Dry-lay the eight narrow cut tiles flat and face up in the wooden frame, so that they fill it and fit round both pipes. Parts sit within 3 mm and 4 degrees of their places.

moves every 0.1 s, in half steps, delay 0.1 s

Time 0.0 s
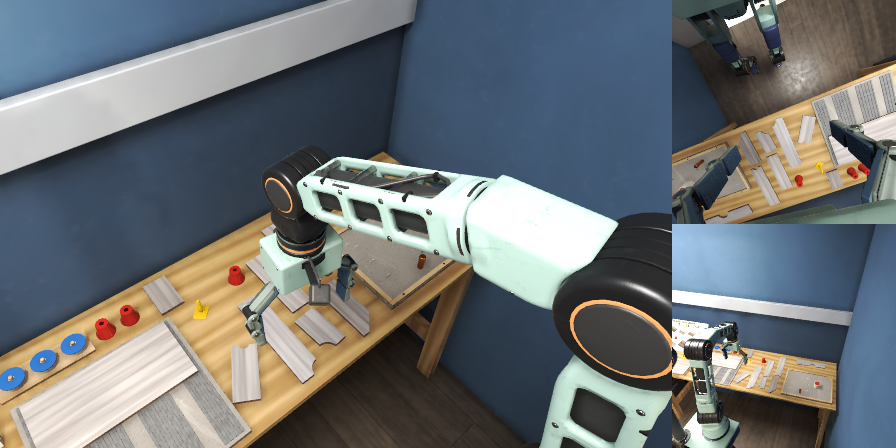C546 R494666357500600500417500444138e555569300

hold
B503498500
B512494500
B524488500
B535482500
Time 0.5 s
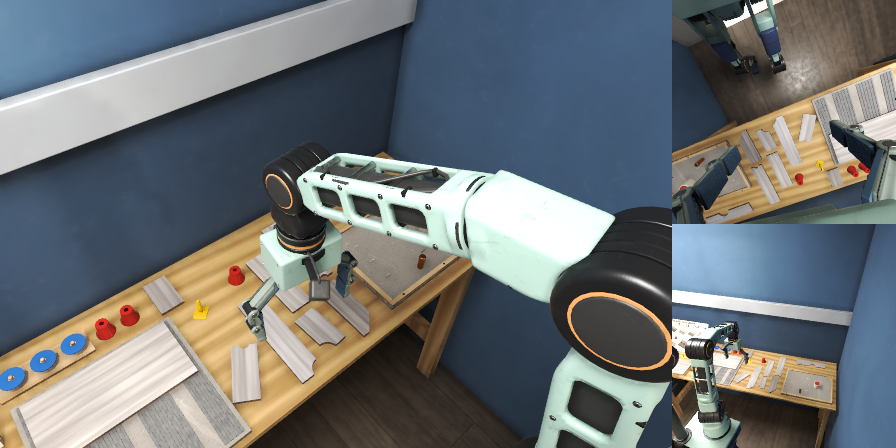C546 R494666360500600500417500444138e555569302

B544477500
B551473500
B554471500
B555471501
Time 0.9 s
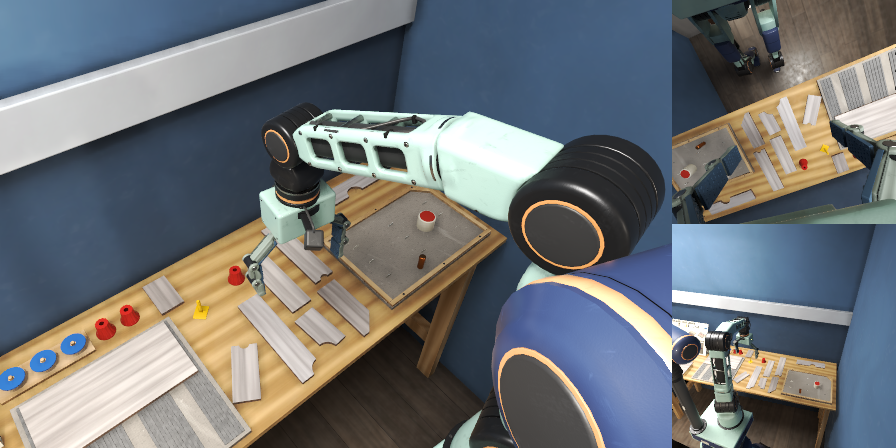C546 R492666383500600500417500444138e553569322

B553472501
B547475500
B541479500
B531484500
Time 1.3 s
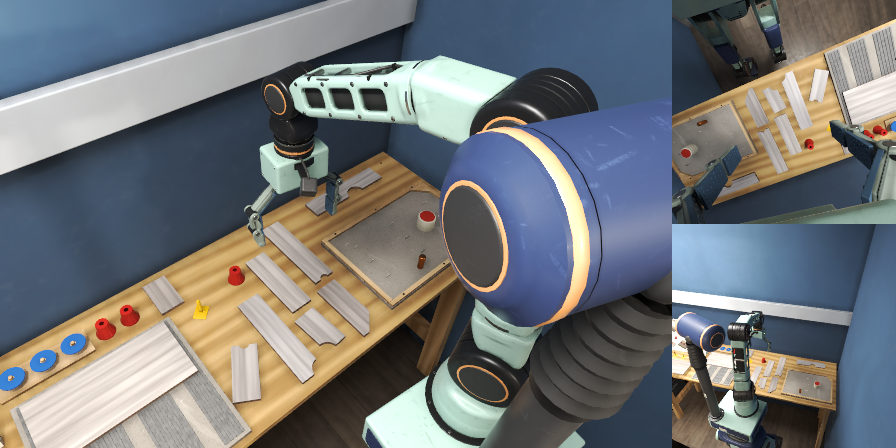C546 R489666408500600500417500444138e550569348

B520490500
hold
hold
hold
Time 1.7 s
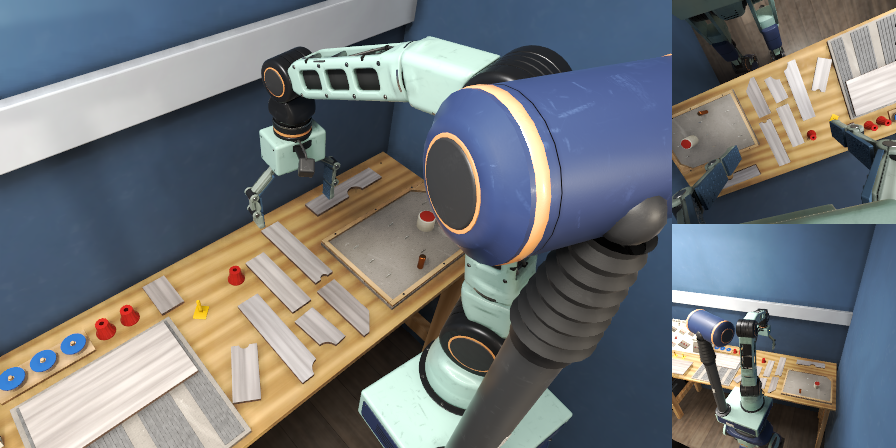C546 R488666416500600500417500444138e548569359

hold
hold
hold
hold
R496518505500498500460
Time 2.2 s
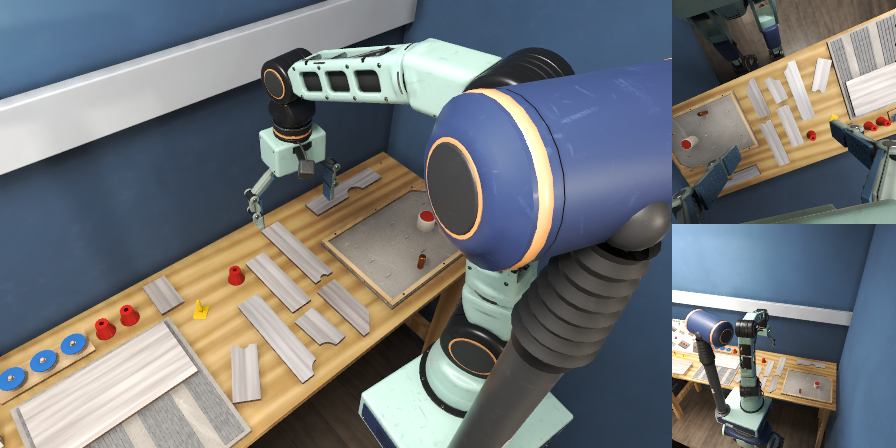C546 R488666415500600500417500444138e549569358

R491538512500498500460
R484560520500496500460
R480576525500494500460
R479588529500494500460
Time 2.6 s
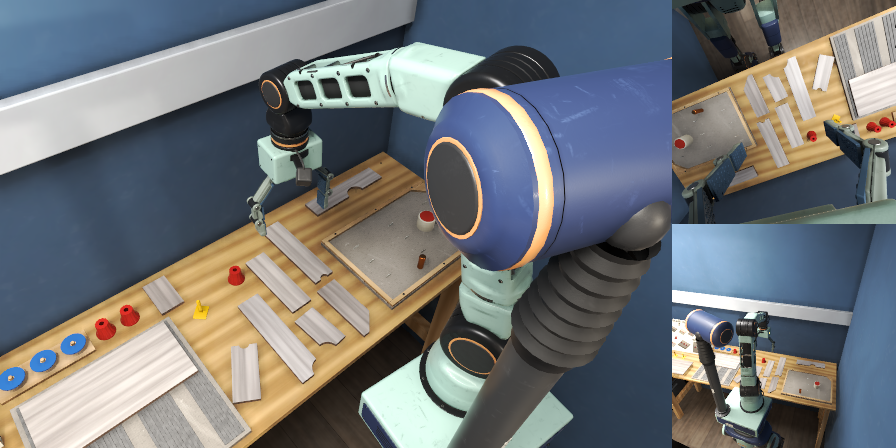C546 R486673418500600500418500443119e544570362

R478590530502494501467
R477590528501492503500
R477592528501492503500
R479592529502494501500
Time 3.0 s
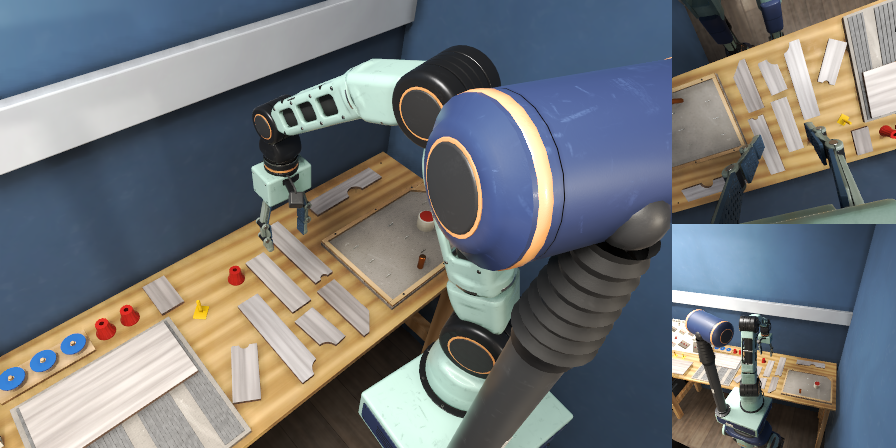C546 R481693424501600499421500438072e532576371

R480592527502494501500
R478592524501494503500
R480590525501494503500
R487580519
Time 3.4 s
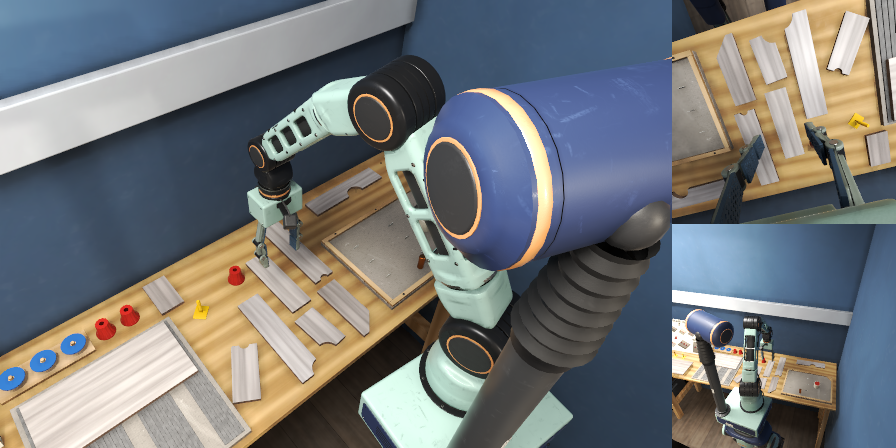C546 R476714430501600500424500435072e520585382

R490564511
R495546507502498501500
R499528504
R499512502
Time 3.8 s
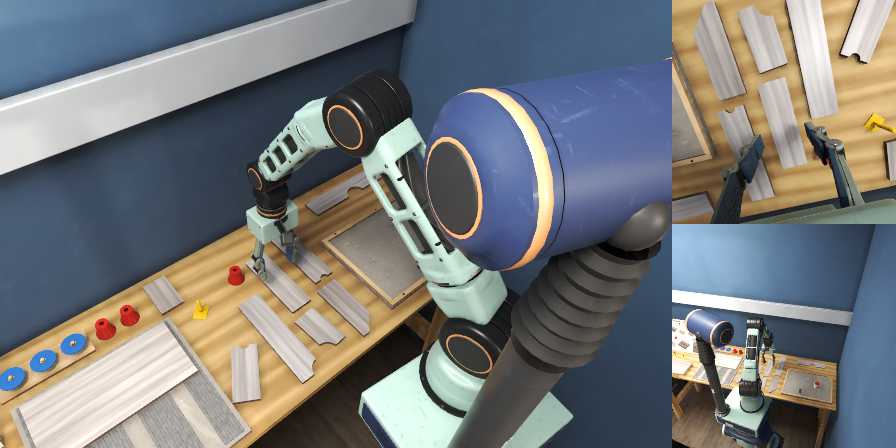C546 R474728433501600500426500433072e513594389

hold
hold
R500500500
R500504500
R500516500
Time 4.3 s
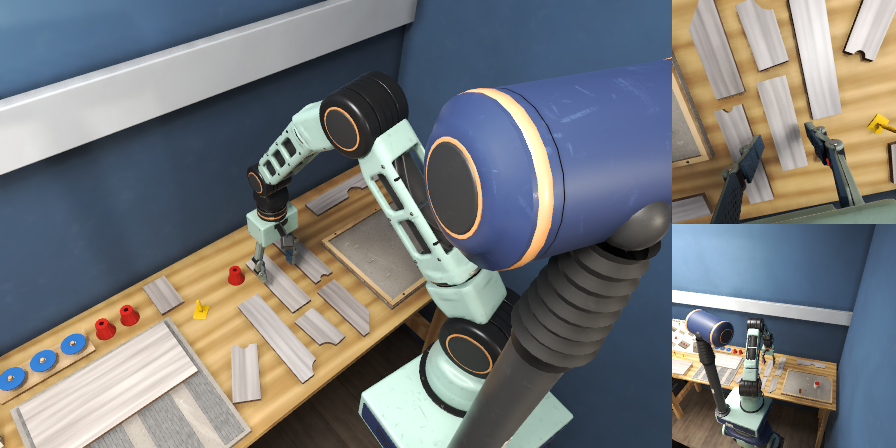C546 R474730433500600500426500433072e513594389

R500532500
R501540498
R498540499499500502500
R498534499
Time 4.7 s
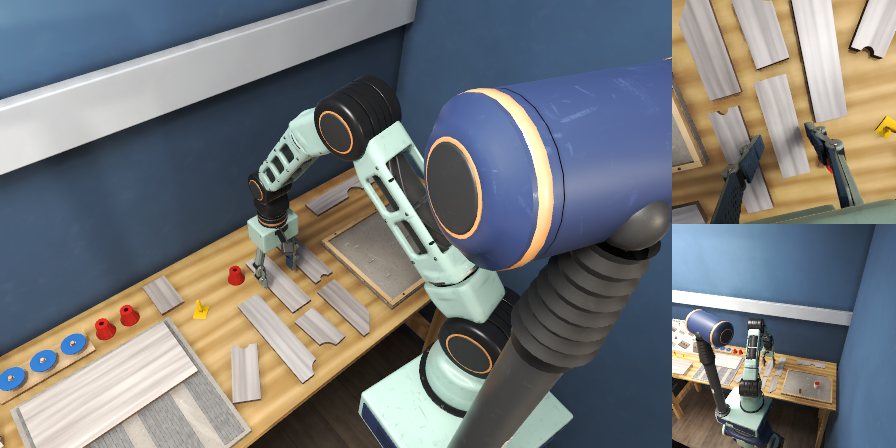C546 R474736433500600500426500433072e511598392

R500522500
R501510498
R500502500
hold
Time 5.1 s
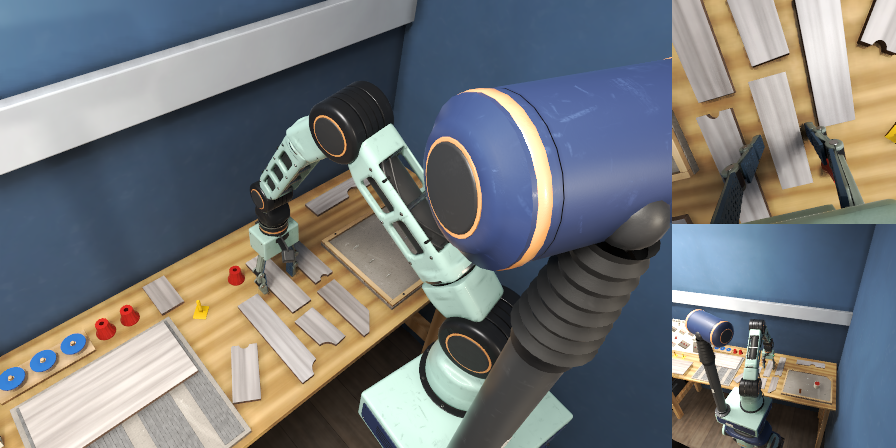C546 R474741433500600500426500433072e509601394

hold
R500500500500500500474
hold
hold
hold
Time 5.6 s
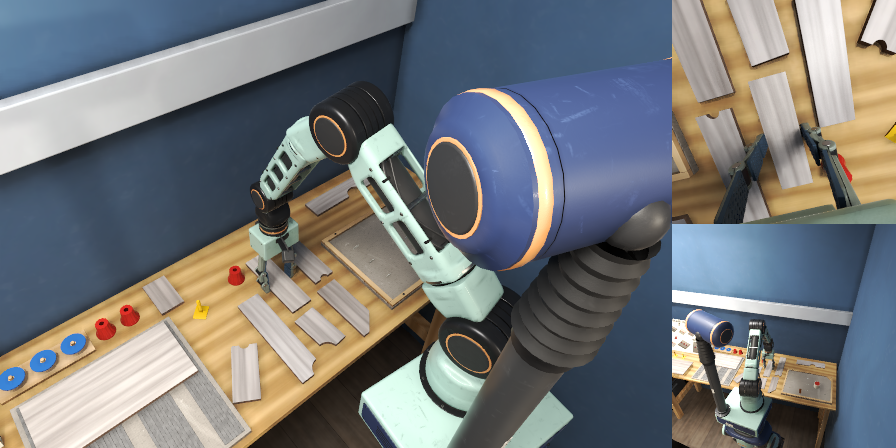C546 R474741433500600500426500433057e509601394

hold
hold
hold
hold
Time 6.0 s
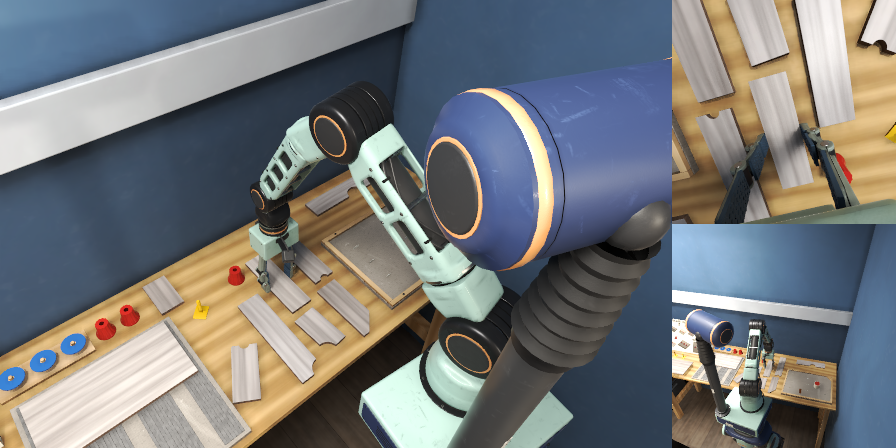C546 R474741433500600500426500433056e509601394

R500480500
R500458500
R499432502
R505418504500496500500
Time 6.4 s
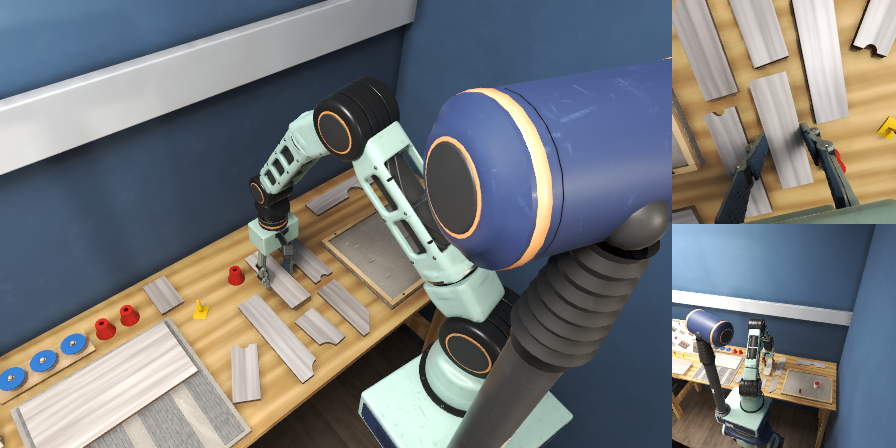C546 R474735433500600500426500433056e511598392

R527422520501478498500
R551440540501460498500
R566464554498448499500
R571482558498442499500
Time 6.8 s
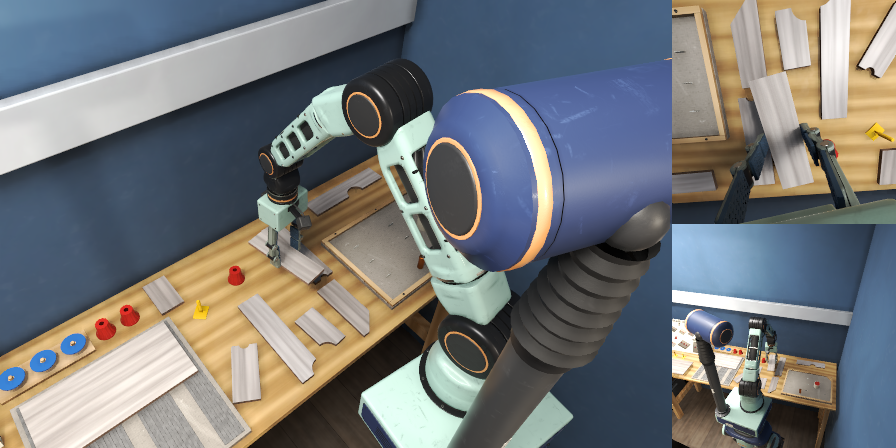C546 R482720439500600501442500419056e520590390

R571494558500442500500
R571498556500442500500
R571498556500442500500
R571498558502442501500
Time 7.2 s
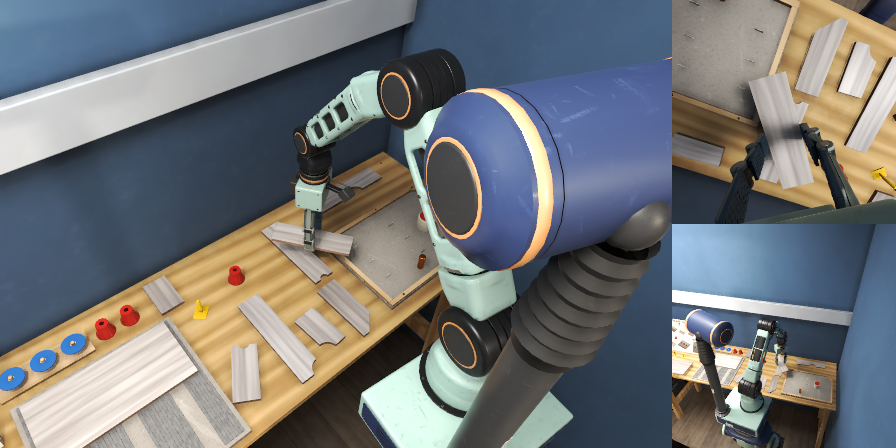C546 R497719451500600499483499401056e532589398

R573500558502442501500e542508530
R571500558501442498500
R571500558501440498500
R571504558502440501500
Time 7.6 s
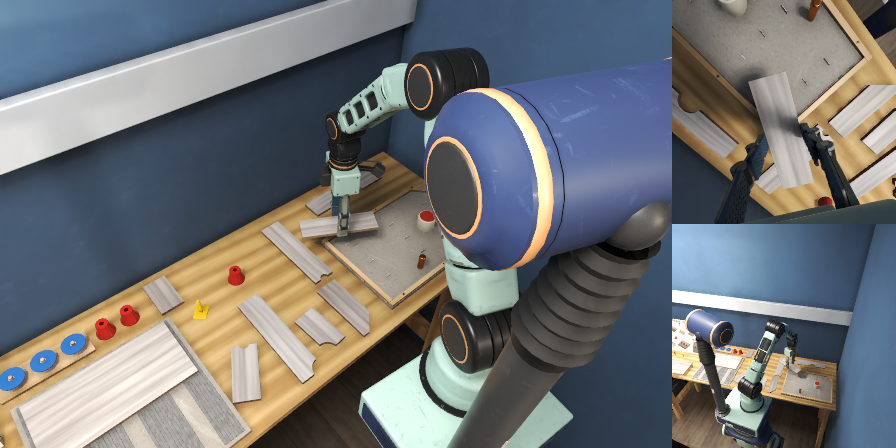C546 R513719464500600500528500404056e542591405

R571516556502442501500
R564528551502448501500
R538546531502468501500
R513556511
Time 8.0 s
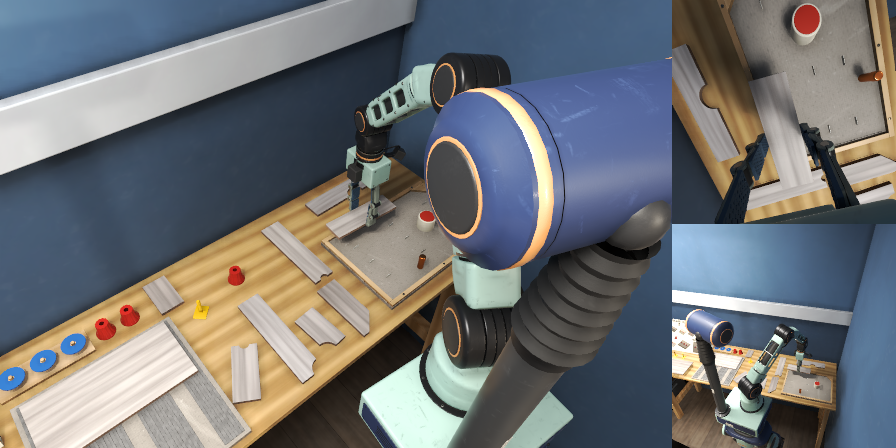C546 R528724475500600500563500423056e553596413

R500546500501498498500
R499528497
R501512498
hold
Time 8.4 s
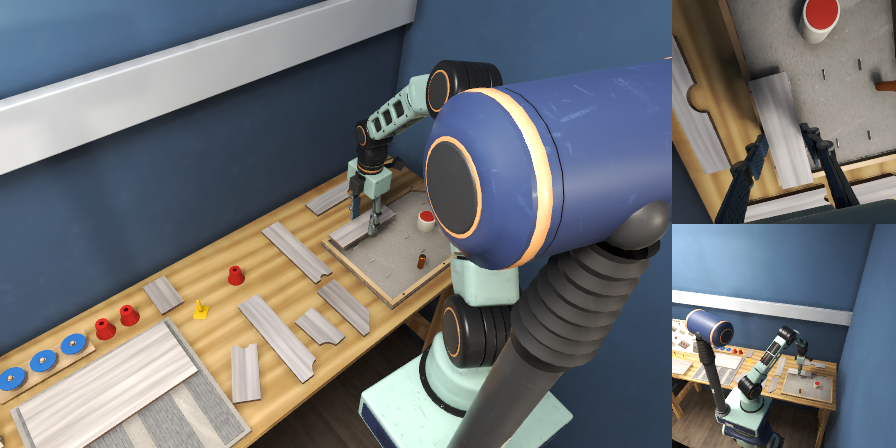C546 R528733475500600500565500424056e553601418

hold
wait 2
R498508499
R498516499
R500516500
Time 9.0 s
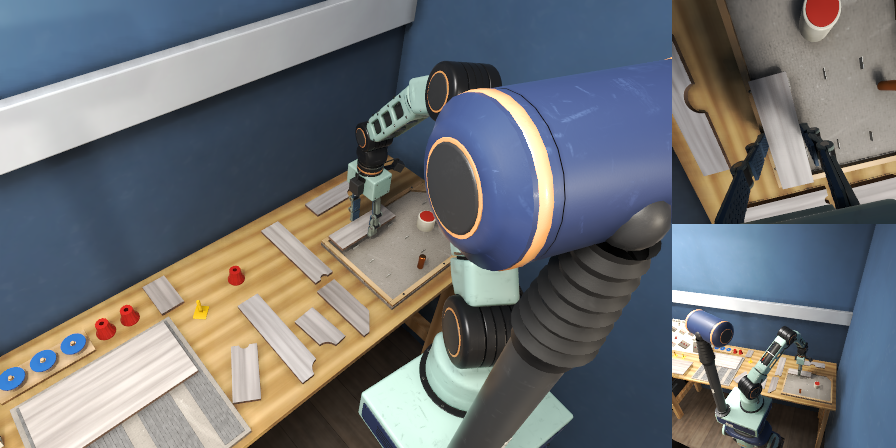C546 R528734475500600500565500424056e553602418

R500510500
R501506498
hold
R500504500499498497500
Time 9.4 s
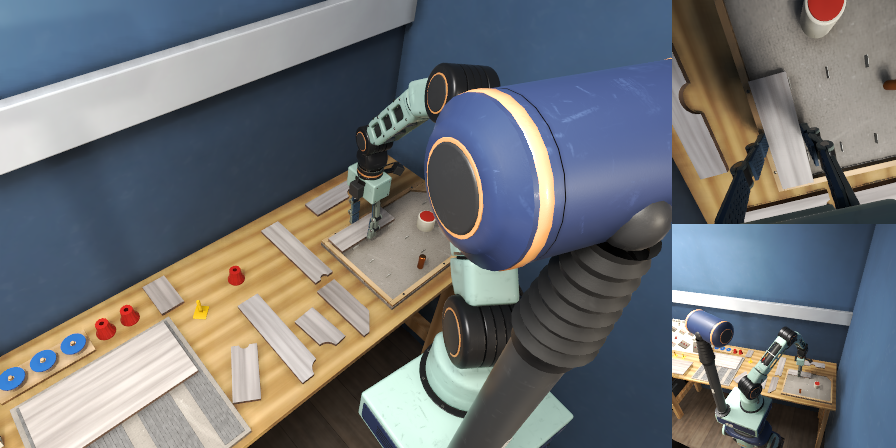C546 R528736475499600500565501424056e553603420

hold
hold
R500500500
R500500500500500500516
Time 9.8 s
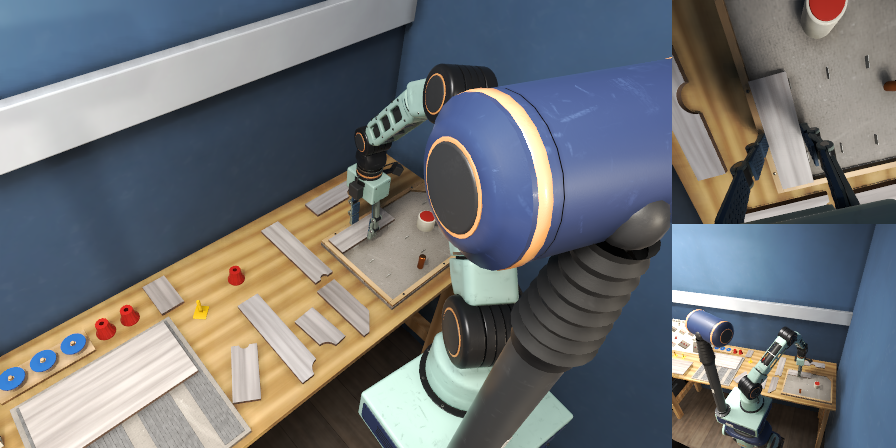C546 R528737475501600500566499425056e552604420

hold
hold
hold
hold
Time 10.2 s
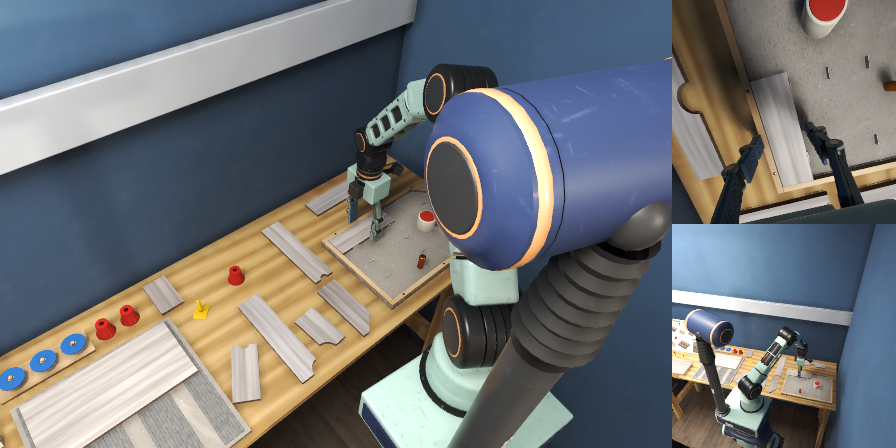C546 R528737475500600500566499425072e552604420

hold
R500482500
R499460502
R497438508
R490430522
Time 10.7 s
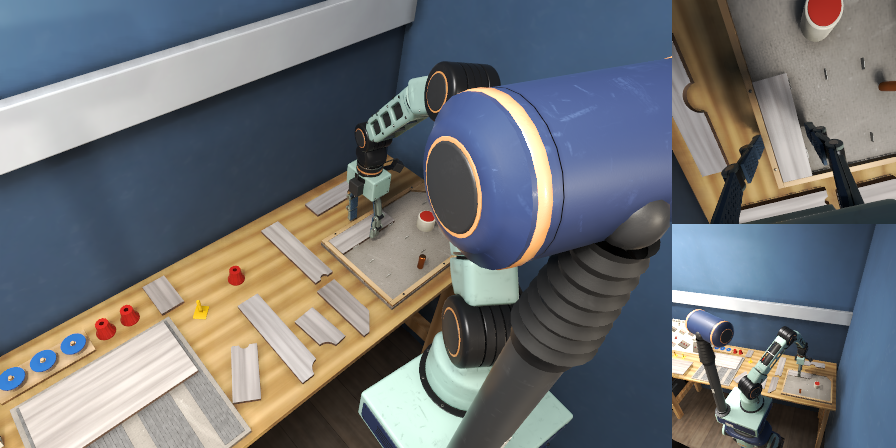C546 R528733475501600500566499425072e553602418

R477446551
R466474577
R461494590500498500500
R458500591
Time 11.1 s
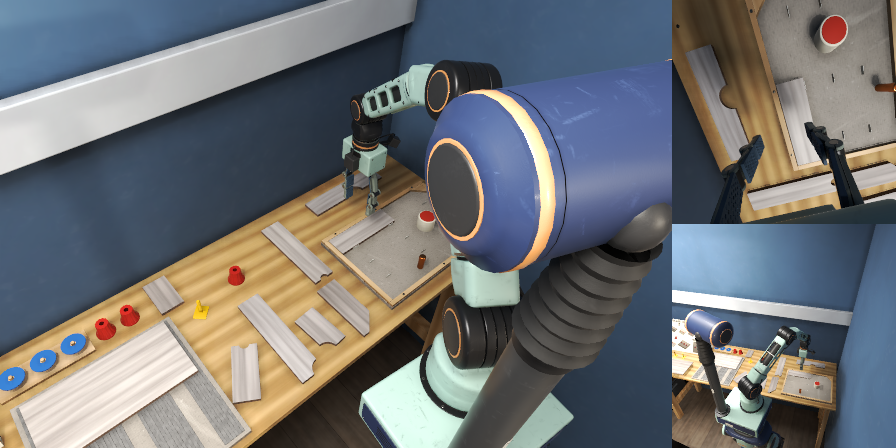C546 R523721486500600500566499425072e552603419

R458506591
R462516588502498501500
R470528572
R477536551
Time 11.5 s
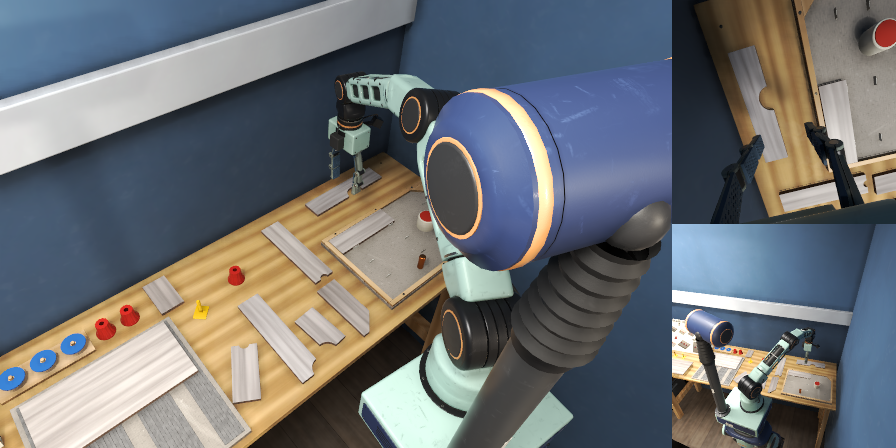C546 R515722506500600499567499426072e545623430

R487534529
R495526515
R498514506
hold
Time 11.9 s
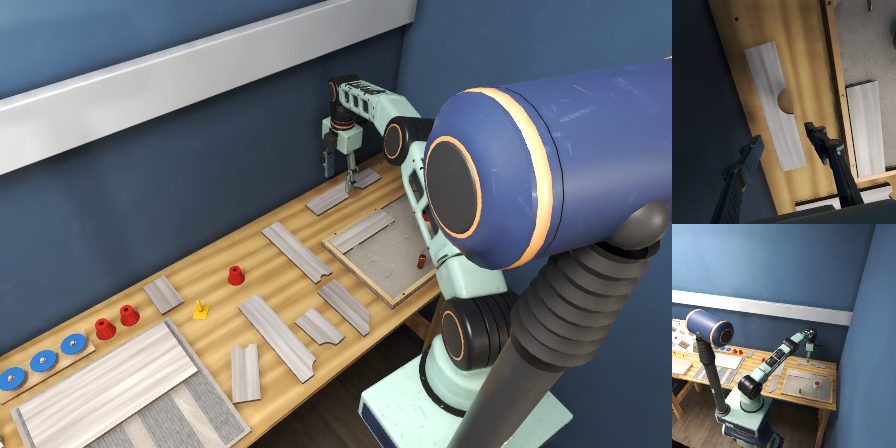C546 R511729513500600499567499426072e541638434

hold
hold
R500514500
R499532502
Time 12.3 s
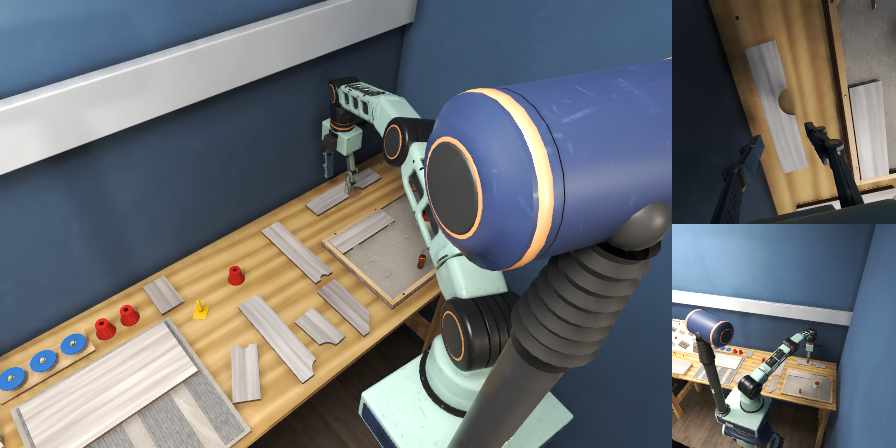C546 R511730513500600500567500426072e541638434

R499542502
R499540502
R500532500
R501522498
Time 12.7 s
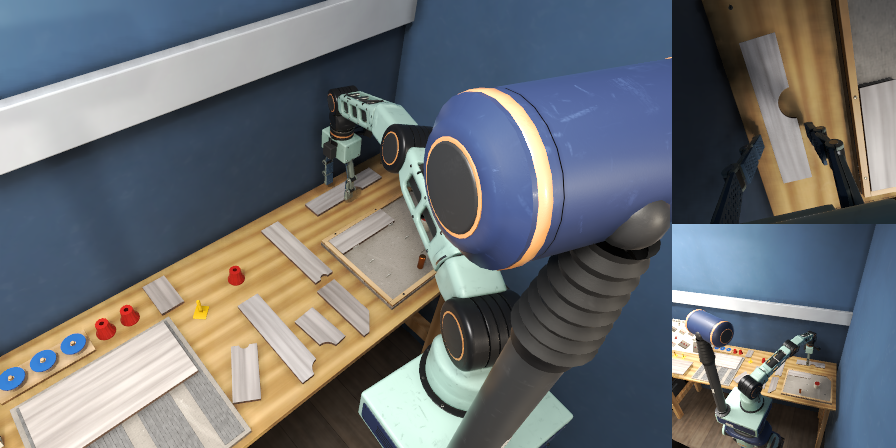C546 R511737514500600500567500426072e540643434

R500510500
hold
hold
hold
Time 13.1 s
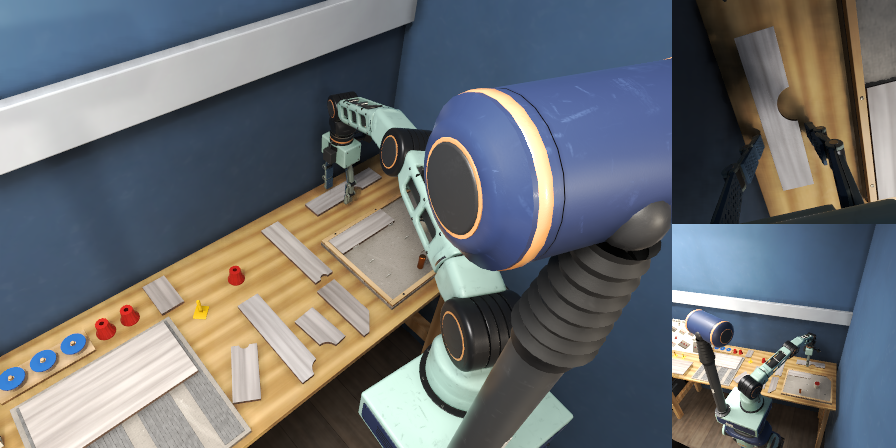C546 R511741514500600500567500426072e540645435

hold
R500502500
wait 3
R500500500500500500474
hold
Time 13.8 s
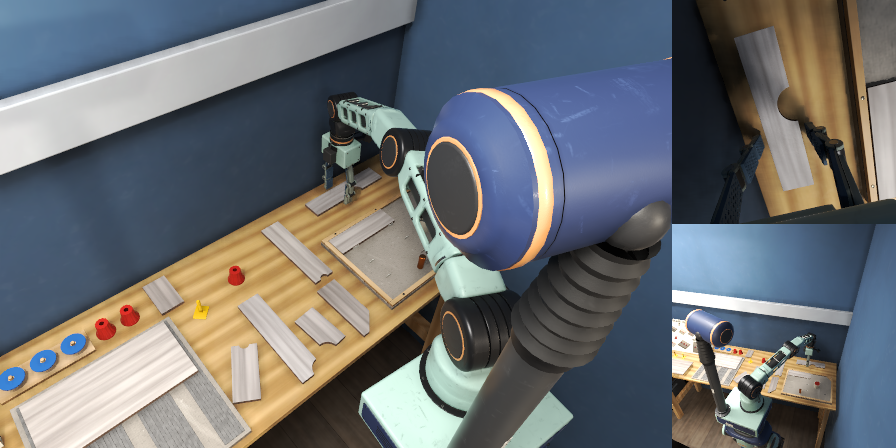C546 R511741514500600500567500426072e540645435

hold
hold
hold
hold
